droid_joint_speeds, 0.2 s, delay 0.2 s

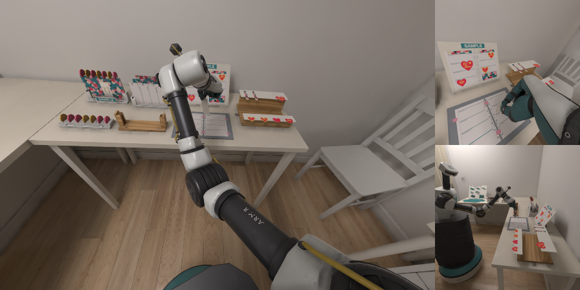R joints 70 -8 77 -42 -95 65, 704 -264 959, 43 1 -90, 31 -94 14, 0, tips 15 35 124, 17 47 124, 6 44 68, -10 41 60, -22 40 55. Torso joints 174. Base. Head -26 34. Camera 178 -41 1262, 60 -36 -71, -43 -90 9

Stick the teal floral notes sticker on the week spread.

[-0.04, 0.01, -0.19, -0.45, -0.15, 0.49, 1.00, 0.000, 0.000, 0.000, 0.000, 0.000, 0.000, 0.000, 0.000, 0.000, 0.000, 0.000, 0.000, 0.000, 0.000, 0.000, 0.000, 0.000, 0.000, 0.00, 0.00, 0.00]
